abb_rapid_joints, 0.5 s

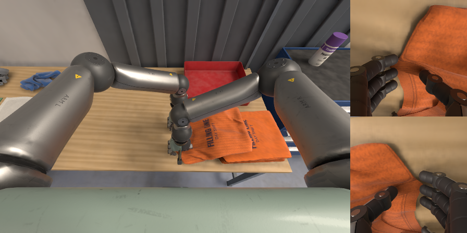R joints 81 10 -118 109 -64 -21 95, 373 -22 823, 7 1 -100, -2 100 0, 33, tips 0 -26 145, 23 24 146, 0 25 146, -23 24 147. L joints 84 1 -119 74 -61 4 -104, 507 -17 822, -5 -1 -100, 2 -100 1, 32, tips 0 25 145, 23 -24 147, 0 -24 147, -23 -24 146. Torso joints 808. Base. Head 0 57. Camera 126 0 1521, 54 0 -84, 0 -100 0
T_ROB_R: MoveAbsJ [81.5,10.3,-118.0,108.7,-64.4,-21.2,95.2], vmax, fine, tool0;
T_ROB_R: g_MoveTo 32.9;
T_ROB_R: Set_thumb [0.0,-26.1,145.0];
T_ROB_R: Set_index [23.0,24.5,146.3];
T_ROB_R: Set_middle [0.0,24.6,146.3];
T_ROB_R: Set_ring [-23.0,24.2,147.0];
T_ROB_L: MoveAbsJ [83.9,0.6,-118.7,73.8,-60.9,4.2,-103.6], vmax, fine, tool0;
T_ROB_L: g_MoveTo 32.1;
T_ROB_L: Set_thumb [0.0,25.5,144.7];
T_ROB_L: Set_index [23.0,-24.5,146.6];
T_ROB_L: Set_middle [0.0,-24.3,146.5];
T_ROB_L: Set_ring [-23.0,-24.3,146.3];
Set_torso [808.3];
Set_base [0.0,0.0,0.0];
Set_head [0.0,57.3];

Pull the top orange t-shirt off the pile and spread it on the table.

T_ROB_R: MoveAbsJ [81.0,10.2,-118.2,108.1,-64.1,-21.5,94.8], vmax, fine, tool0;
T_ROB_R: g_MoveTo 33.2;
T_ROB_R: Set_thumb [0.0,-26.5,145.1];
T_ROB_R: Set_index [23.0,24.8,146.4];
T_ROB_R: Set_middle [0.0,24.9,146.4];
T_ROB_R: Set_ring [-23.0,24.1,147.1];
T_ROB_L: MoveAbsJ [83.5,0.3,-118.9,73.1,-60.6,4.2,-103.9], vmax, fine, tool0;
T_ROB_L: g_MoveTo 32.3;
T_ROB_L: Set_thumb [0.0,25.9,144.8];
T_ROB_L: Set_index [23.0,-24.8,146.7];
T_ROB_L: Set_middle [0.0,-24.2,146.7];
T_ROB_L: Set_ring [-23.0,-24.7,146.4];
Set_base [0.0,0.1,0.0];
